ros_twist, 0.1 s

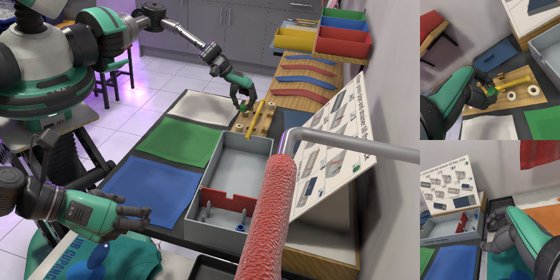R 567 -97 181, -11 78 -62, 99 14 0, 50, tips 15 14 125, 24 79 126, 6 79 125, -10 40 66, -21 39 60. L 384 526 98, 10 7 -99, -79 -60 -12, 17, tips 15 -31 124, 24 -63 125, 6 -63 125, -10 -42 56, -22 -41 51. Base. Camera 969 -353 664, -53 63 -57, 75 66 4

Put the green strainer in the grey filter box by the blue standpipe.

right_twist: {linear: {x: 0.000, y: 0.000, z: 0.000}, angular: {x: 0.00, y: 0.00, z: 0.00}}
right_gripper: {position: 0.050}
right_thumb: {thumb_x: 0.000, thumb_y: 0.000, thumb_z: 0.000}
right_index: {index_x: 0.000, index_y: 0.000, index_z: 0.000}
right_middle: {middle_x: 0.000, middle_y: 0.000, middle_z: 0.000}
right_ring: {ring_x: 0.000, ring_y: 0.000, ring_z: 0.000}
right_little: {little_x: 0.000, little_y: 0.000, little_z: 0.000}
left_twist: {linear: {x: 0.106, y: -0.187, z: 0.050}, angular: {x: 0.00, y: 0.00, z: -0.06}}
left_gripper: {position: 0.002}
left_thumb: {thumb_x: 0.000, thumb_y: 0.000, thumb_z: 0.000}
left_index: {index_x: 0.000, index_y: 0.000, index_z: 0.000}
left_middle: {middle_x: 0.000, middle_y: 0.000, middle_z: 0.000}
left_ring: {ring_x: 0.000, ring_y: 0.000, ring_z: 0.000}
left_little: {little_x: 0.000, little_y: 0.000, little_z: 0.000}
cmd_vel: {linear: {x: 0.000, y: 0.000}, angular: {z: 0.00}}
